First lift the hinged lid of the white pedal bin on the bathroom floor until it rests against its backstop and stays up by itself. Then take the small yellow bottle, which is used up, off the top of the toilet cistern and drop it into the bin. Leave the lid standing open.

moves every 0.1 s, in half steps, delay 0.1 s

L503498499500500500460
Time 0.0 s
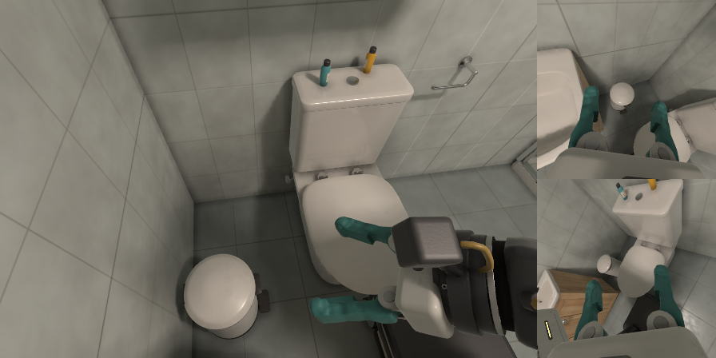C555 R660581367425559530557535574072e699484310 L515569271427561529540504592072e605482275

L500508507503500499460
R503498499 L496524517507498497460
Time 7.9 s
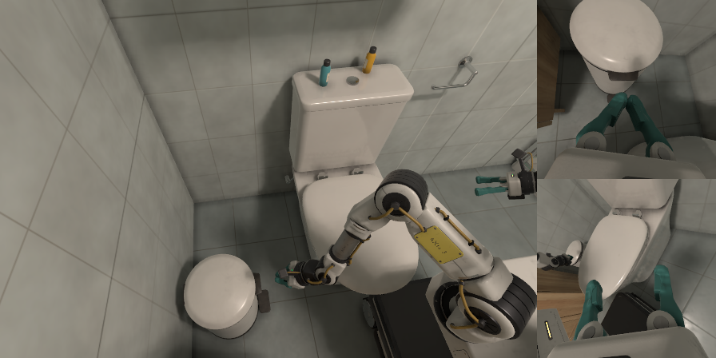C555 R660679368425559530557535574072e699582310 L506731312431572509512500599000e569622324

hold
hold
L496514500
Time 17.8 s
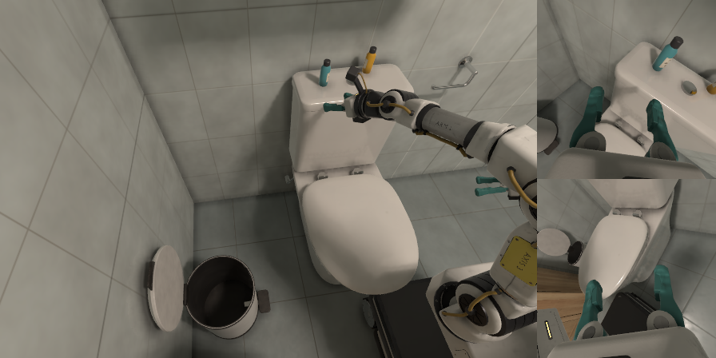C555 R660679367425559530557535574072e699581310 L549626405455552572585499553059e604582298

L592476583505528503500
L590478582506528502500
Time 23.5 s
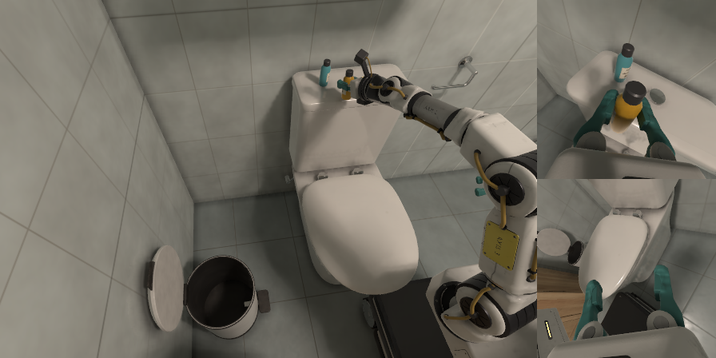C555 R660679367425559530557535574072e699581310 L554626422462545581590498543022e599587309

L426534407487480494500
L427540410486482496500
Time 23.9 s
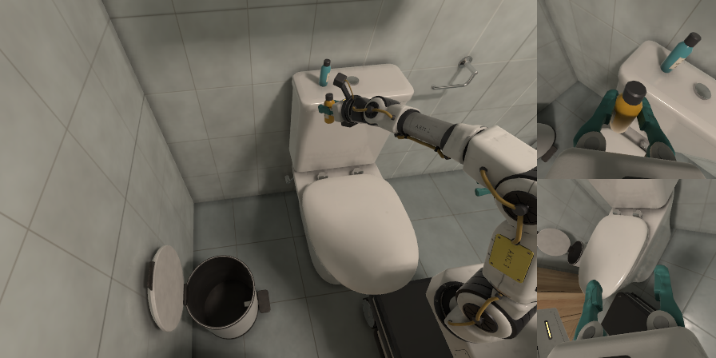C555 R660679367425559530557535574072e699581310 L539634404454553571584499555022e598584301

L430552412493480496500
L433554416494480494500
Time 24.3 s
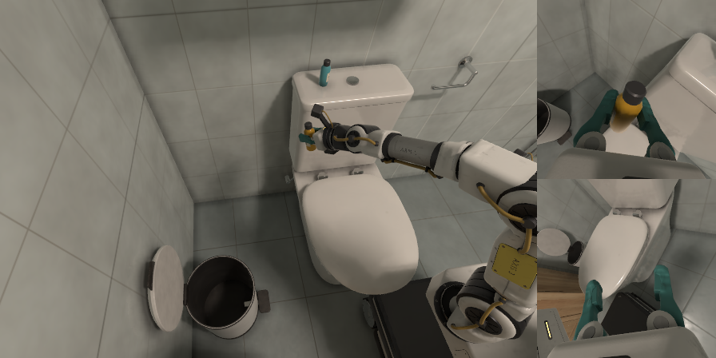C555 R660679367425559530557535574072e699581310 L525645386447558562575499566022e596583297

L438564419497482498500
L438566419497482498500
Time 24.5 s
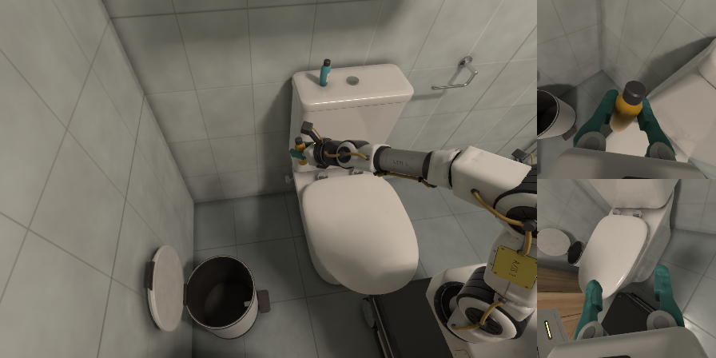C555 R660679367425559530557535574072e699581310 L518652378444559558571498570022e595583297

L441568422497484498500
L439570421498484496500
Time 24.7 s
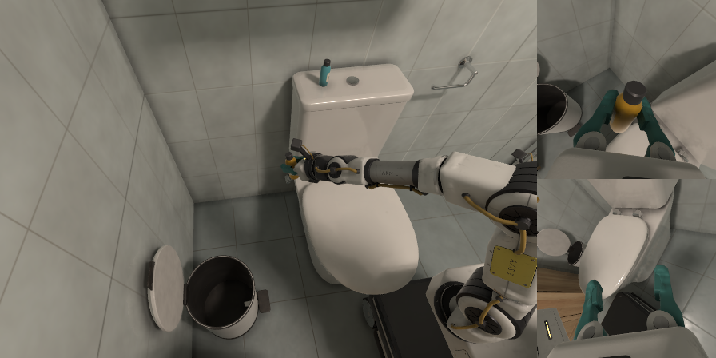C555 R660679367425559530557535574072e699581310 L512659370441560554567499574022e593584299

L440570423498484496500
L440568423497484498500
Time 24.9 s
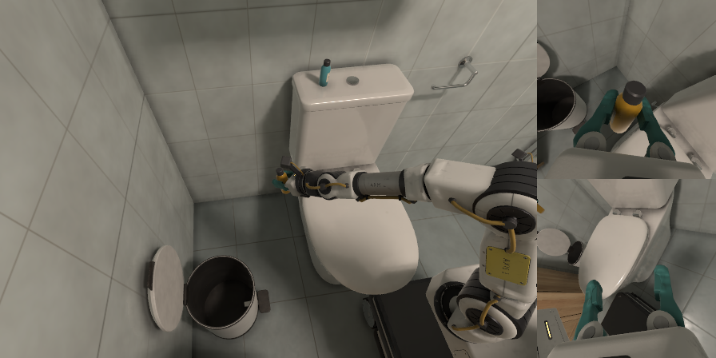C555 R660679367425559530557535574072e699581310 L506666362439561550563498578022e590586300

L441570422497484498500
L441570422498486496500e445534508
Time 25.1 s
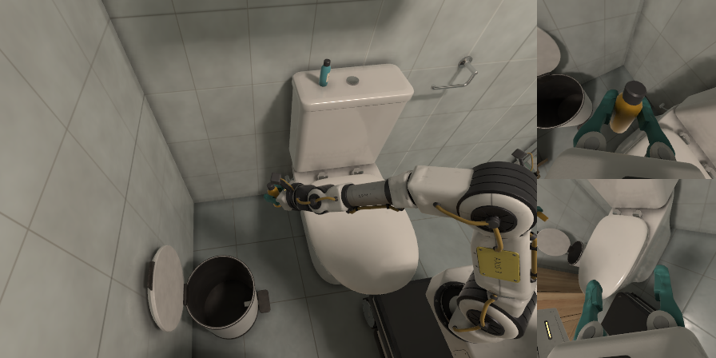C555 R660679367425559530557535574072e699581310 L499673355437562546558499581022e585589302

L441570422499484497500e441538503
L441568422498484499500
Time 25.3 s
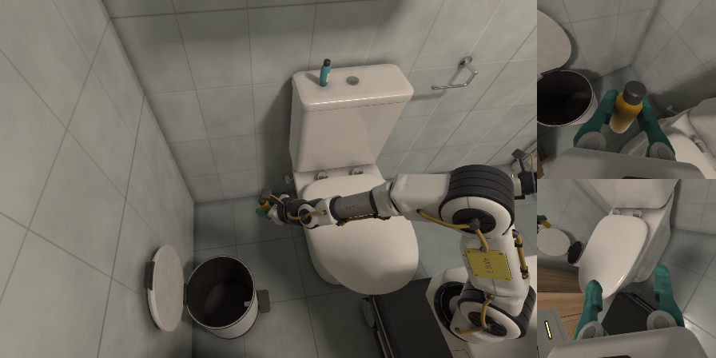C555 R660679367425559530557535574072e699581310 L493681347436564543554498584022e580592303

L443570423497484498500
L443568425497486498500
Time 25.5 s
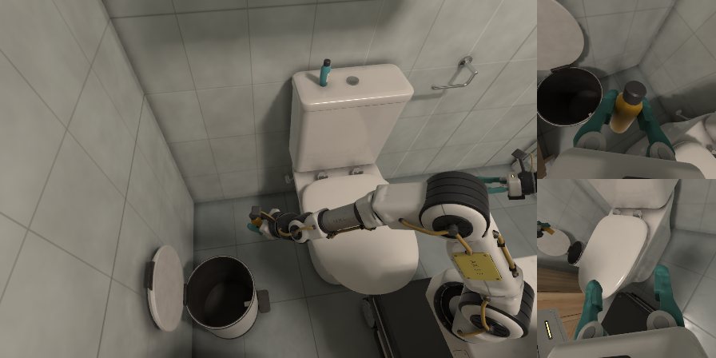C555 R660679367425559530557535574072e699581310 L487689339434564539549499587022e574596303

L442568424499484497500
L443570425499482497500
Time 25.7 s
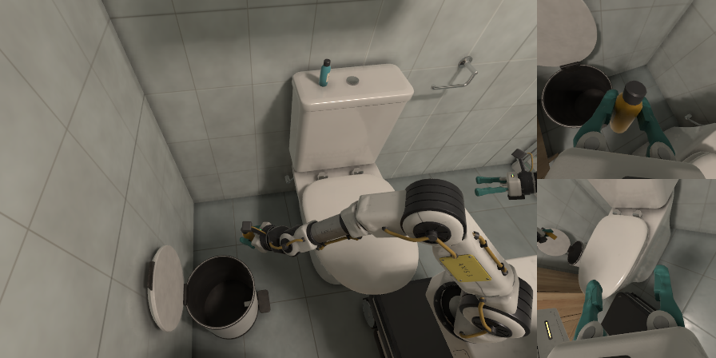C555 R660679367425559530557535574072e699581310 L481696332433566534545499589022e568602303

L445574427497482498500
L447578430497480498500
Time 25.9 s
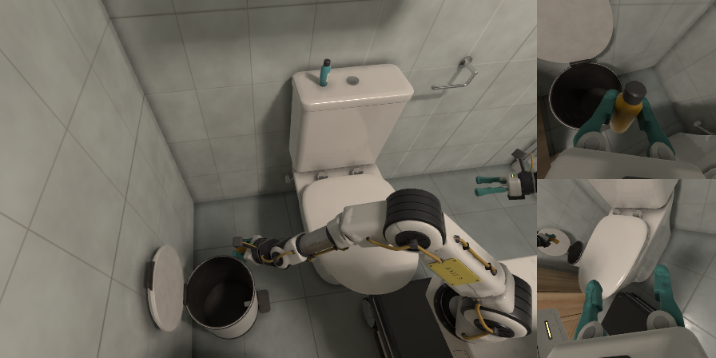C555 R660679367425559530557535574072e699581310 L475704324432567530539498592022e562608303

L452584438498480496500
L456592446498482496500e456588491
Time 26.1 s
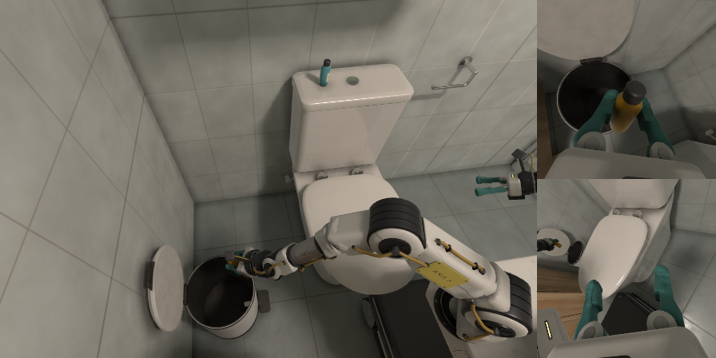C555 R660679367425559530557535574072e699581310 L469712317431568524533499595022e557615302

L463596457498488499500e461594487
L471598467500492500500
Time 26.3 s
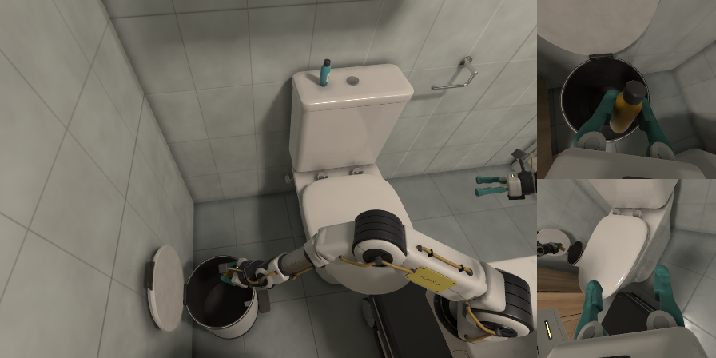C555 R660679367425559530557535574072e699581310 L465722312431569520527500596022e552624301

L477600476500492500500
L483598486499490497500
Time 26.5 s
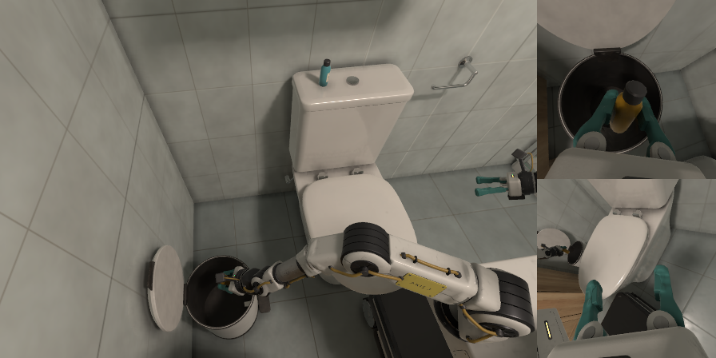C555 R660679367425559530557535574072e699581310 L462733309431570518525500597022e549634300

L487592494499490497500
L494568498
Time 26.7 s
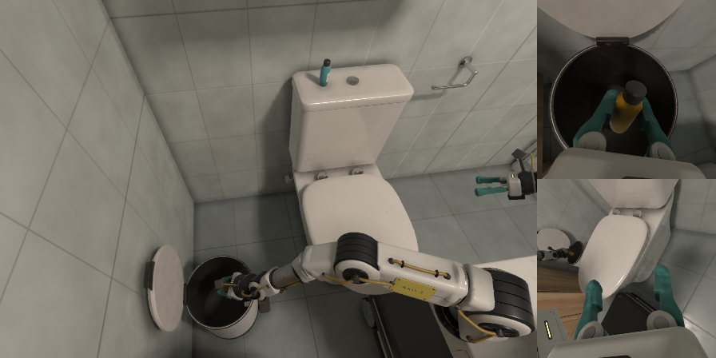C555 R660679367425559530557535574072e699581310 L460743308431571515521500598022e547645299

L498544499500496500500
L499518502
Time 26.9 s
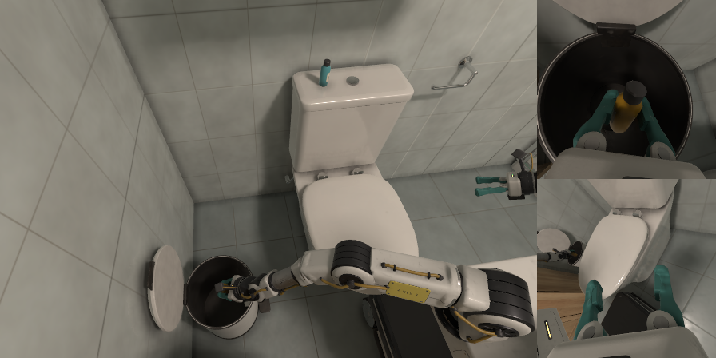C555 R660679367425559530557535574072e699581310 L459750307431571514520500598022e547654298

L499504502
hold
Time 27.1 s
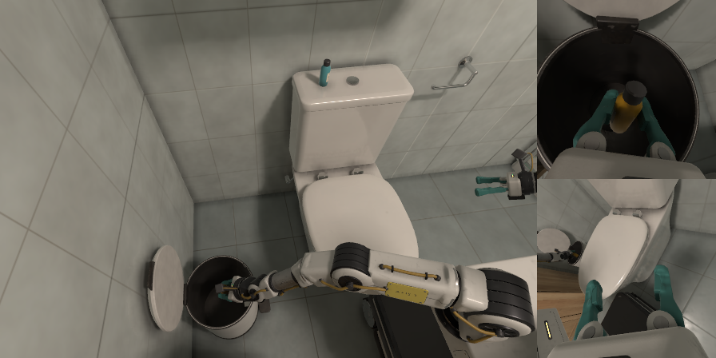C555 R660679367425559530557535574072e699581310 L459752308431571513519500598022e548657298

L502496501
hold
L502496501500500500538
hold
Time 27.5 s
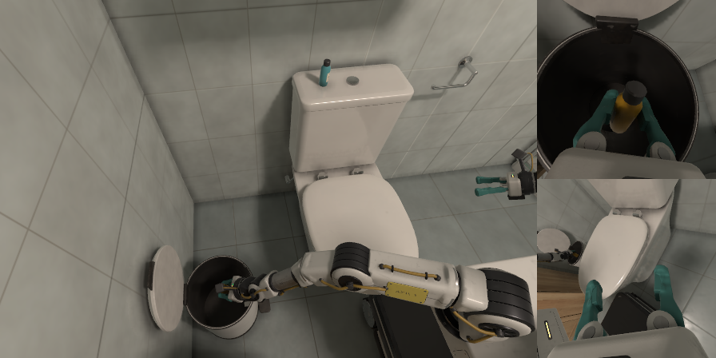C555 R660679367425559530557535574072e699581310 L459752308431571513519500598022e548657298

hold
hold
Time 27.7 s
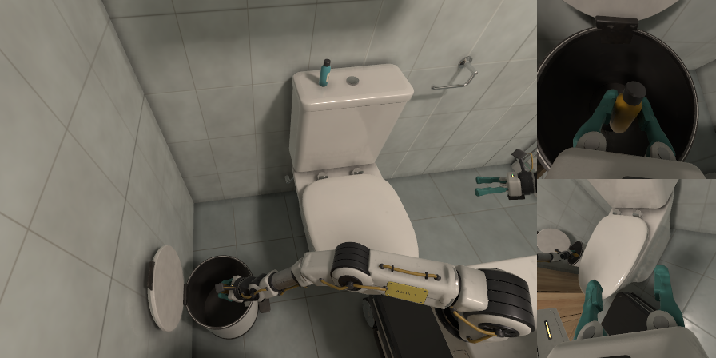C555 R660679367425559530557535574072e699581310 L459752308431571513519500598030e548657298

L501498498
hold
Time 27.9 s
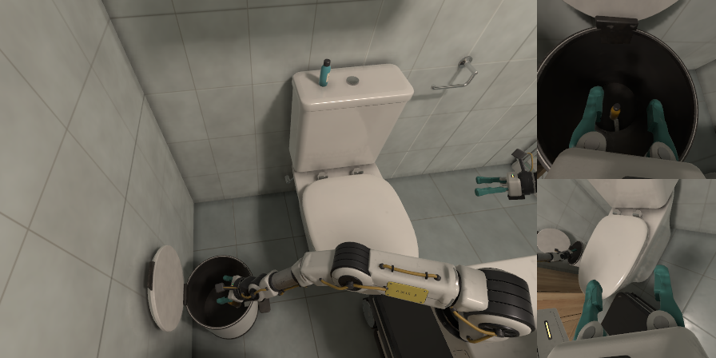C555 R660679367425559530557535574072e699581310 L459752308431571513519500598060e548657298

hold
hold
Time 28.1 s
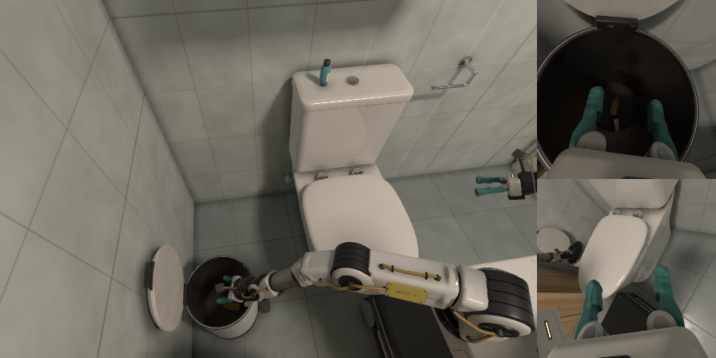C555 R660679367425559530557535574072e699581310 L459752308431571513519500598060e548657298

L503490499
L508476498
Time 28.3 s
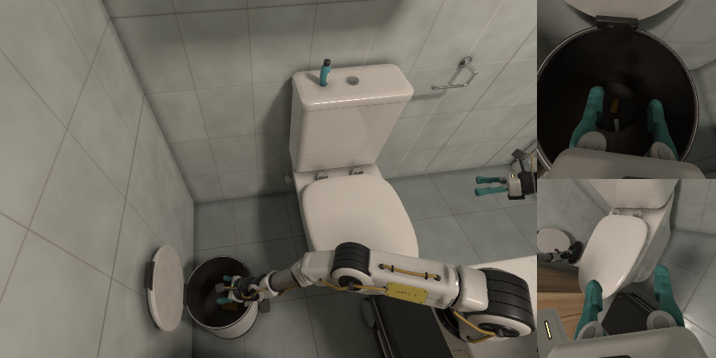C555 R660679367425559530557535574072e699581310 L459752308431571513519500598060e548657298

L517456496
L525434495
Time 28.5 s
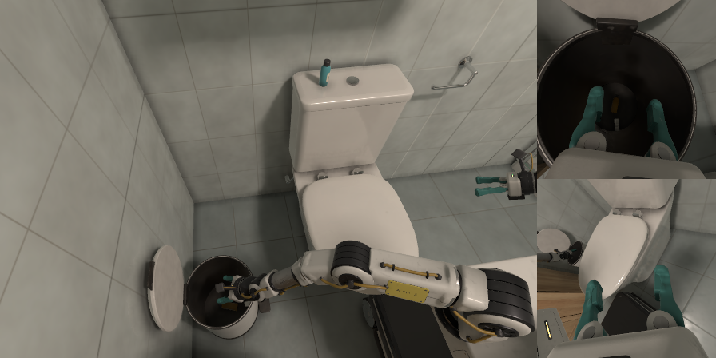C555 R660679367425559530557535574072e699581310 L460750308431571514519500598060e548655299

L530418493e509406520
L535412494e514400511
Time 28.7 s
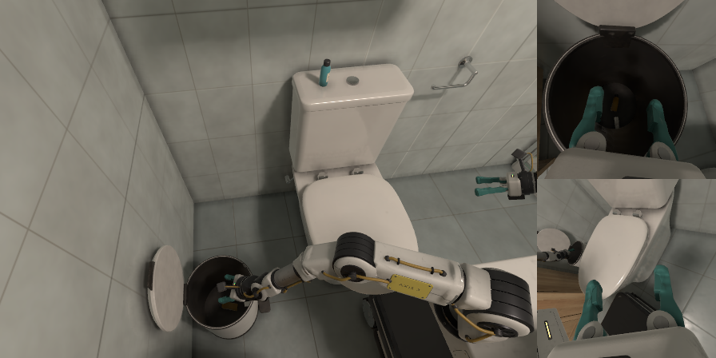C555 R660679367425559530557535574072e699581310 L462744307431571514519500598060e548647302

L535414494500500500500e518406505
L532418495
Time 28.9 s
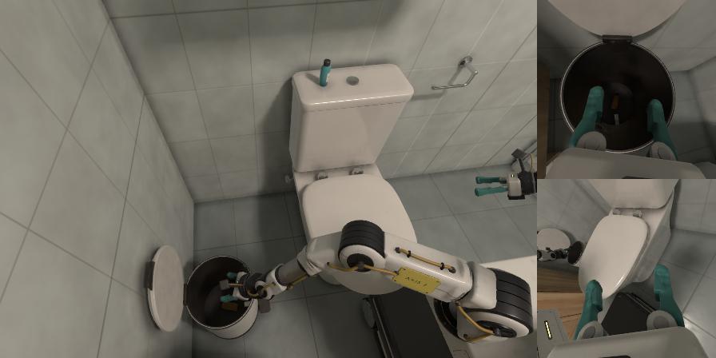C555 R660679367425559530557535574072e699581310 L466736306431571514519500598060e550637303

L525432495
L517452496
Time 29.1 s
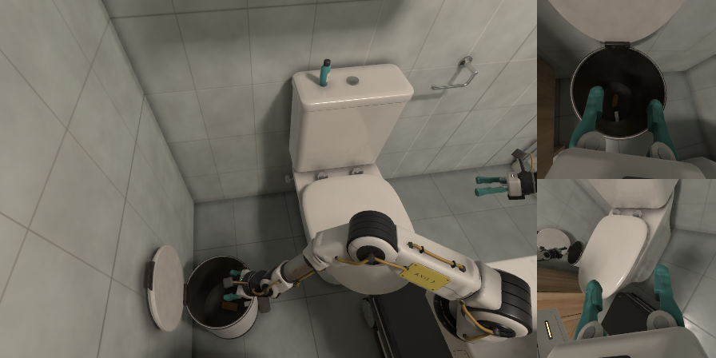C555 R660679367425559530557535574072e699582310 L469727306430571514519500598060e552628304

L509472497
L506488499
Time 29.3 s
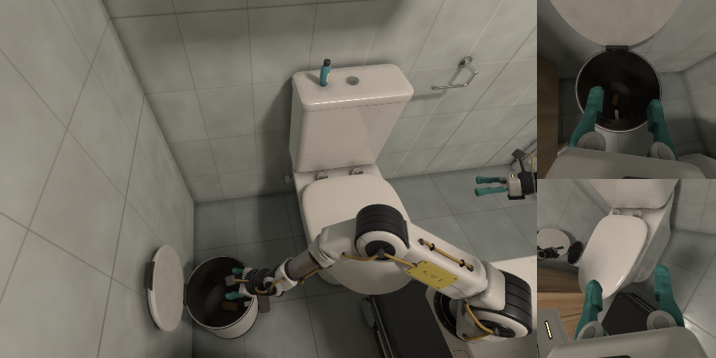C555 R660679367425559530557535574072e699582310 L471722305431571514519500598060e554623304

hold
hold
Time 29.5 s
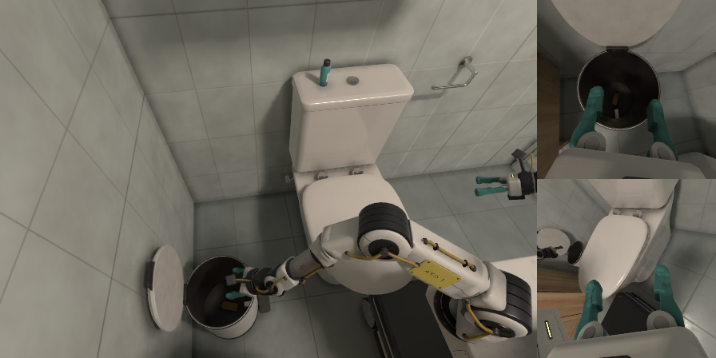C555 R660679367425559530557535574072e699582310 L471721305431571513519500598060e554621304

hold
hold
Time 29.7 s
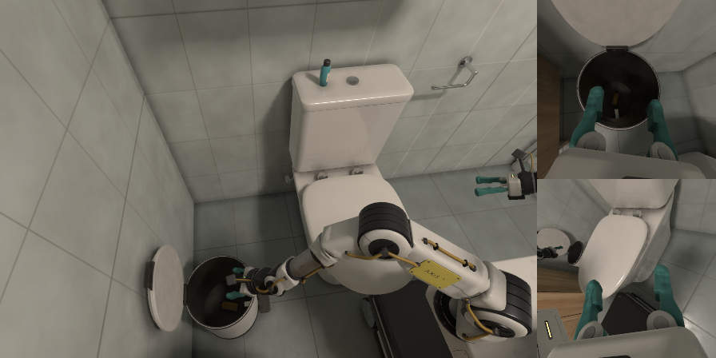C555 R660679367425559530557535574072e699581310 L471721305431571513519500598060e554621304

hold
hold
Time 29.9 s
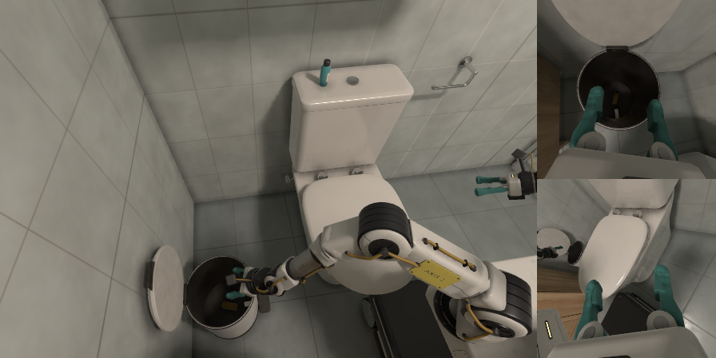C555 R660679367425559530557535574072e699581310 L471721305431571513519500598060e554621304

hold
hold
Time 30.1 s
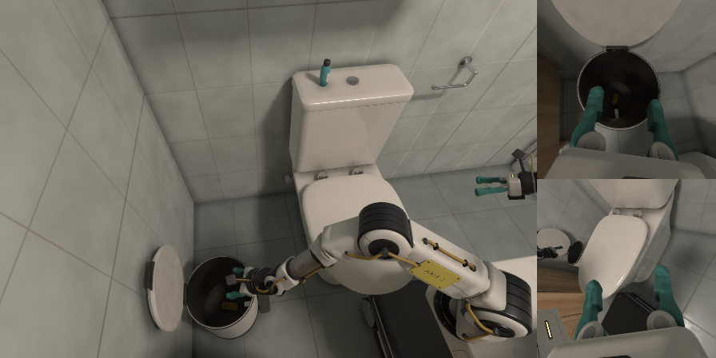C555 R660679367425559530557535574072e699581310 L471721305431571513519500598060e554621304

hold
hold
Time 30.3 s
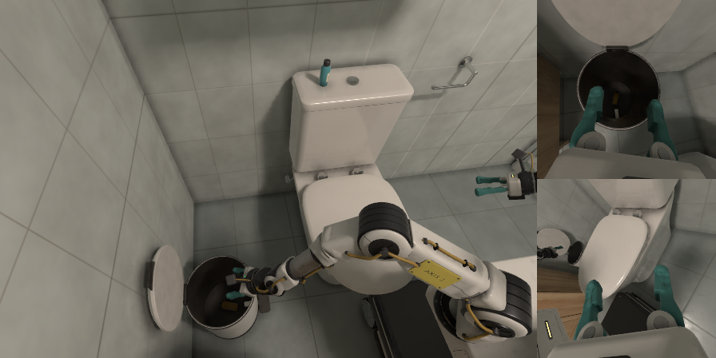C555 R660679367425559530557535574072e699581310 L471721305431571513519500598060e554621304

done
